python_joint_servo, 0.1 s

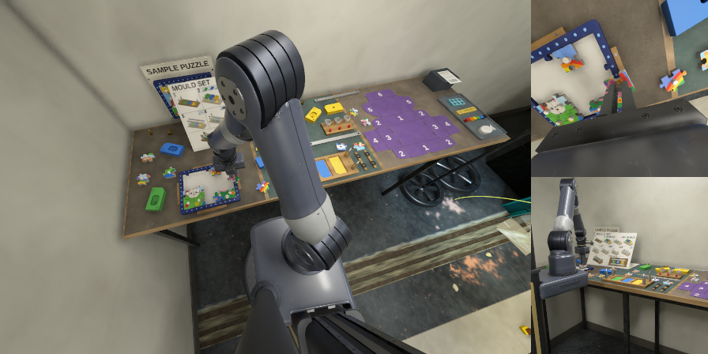R joints -35 39 102 -2 39 35, 399 225 74, 0 -1 -100, 3 -100 1, 10. Torso joints 524. Base. Camera 24 145 732, 46 -7 -88, -15 -99 0
arm.servo_j([-0.610, 0.682, 1.776, -0.030, 0.679, 0.606])
arm.gripper.move(0.010)
torso.move(0.524)
base.move(0.000, 0.000, 0.000)

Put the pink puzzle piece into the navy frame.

arm.servo_j([-0.682, 0.713, 1.767, -0.021, 0.653, 0.766])
arm.gripper.move(0.006)
